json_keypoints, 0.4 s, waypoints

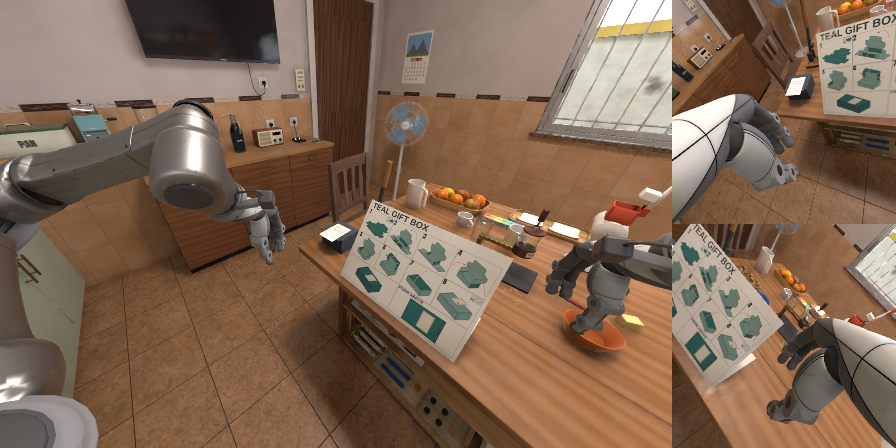R 445 -261 324, 0 0 -100, 98 -18 0, 53, tips 13 16 134, 25 86 136, 7 85 135, -11 43 71. L 456 246 311, -2 -11 -99, -98 -17 4, 23, tips 15 -31 134, 25 -70 136, 7 -70 135, -11 -43 71. Base. Head 15 32. Camera 139 23 612, 81 22 -54, 26 -97 0
{"right": {"points": [444.2, -261.0, 444.1, 408.7, -254.3, 324.0, 480.7, -267.5, 324.2], "thumb": [12.9, 16.2, 134.0], "index": [25.4, 85.7, 135.6], "middle": [6.7, 85.5, 135.4], "ring": [-10.9, 43.1, 71.2]}, "left": {"points": [458.0, 258.5, 430.7, 434.7, 241.8, 312.2, 477.3, 249.4, 310.7], "thumb": [15.3, -30.9, 134.5], "index": [25.5, -70.3, 135.7], "middle": [6.9, -70.4, 135.4], "ring": [-10.6, -43.5, 71.3]}, "base": [0.0, 0.0, 0.000], "head": [0.264, 0.566]}

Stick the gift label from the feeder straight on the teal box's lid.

{"right": {"points": [445.5, -261.1, 443.7, 409.6, -254.5, 323.7, 481.6, -267.0, 323.7], "thumb": [12.5, 16.8, 133.9], "index": [25.3, 85.1, 135.6], "middle": [6.7, 85.3, 135.3]}, "left": {"points": [532.8, 264.7, 332.1, 506.9, 178.8, 249.5, 546.6, 190.0, 236.8], "thumb": [15.4, -30.6, 134.5], "index": [26.0, -71.0, 135.7], "middle": [6.9, -70.5, 135.5], "ring": [-10.6, -43.5, 71.4]}, "base": [0.2, 0.4, 0.000], "head": [0.262, 0.567]}
